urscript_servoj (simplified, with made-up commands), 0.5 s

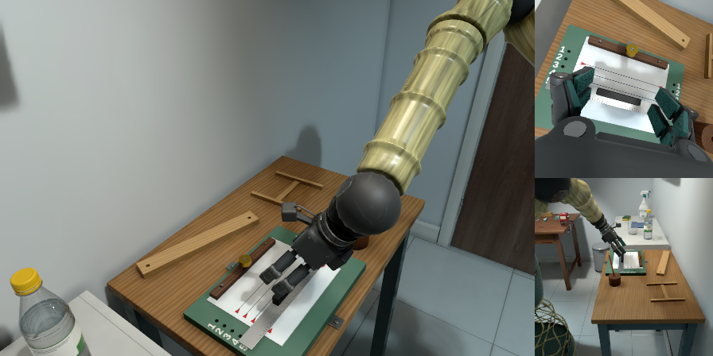R joints 130 2 68 112 -93 -65 -74, 621 236 866, 57 4 -82, 8 -100 1, 95. Torso joints 398. Base. Camera 308 639 1375, 56 -63 -53, -76 -64 -4
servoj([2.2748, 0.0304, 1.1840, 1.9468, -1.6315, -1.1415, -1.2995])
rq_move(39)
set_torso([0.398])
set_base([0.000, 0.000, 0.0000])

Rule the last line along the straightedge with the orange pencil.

servoj([2.3522, 0.2270, 1.2681, 2.0041, -1.4993, -1.1611, -1.5746])
rq_move(85)
set_torso([0.397])
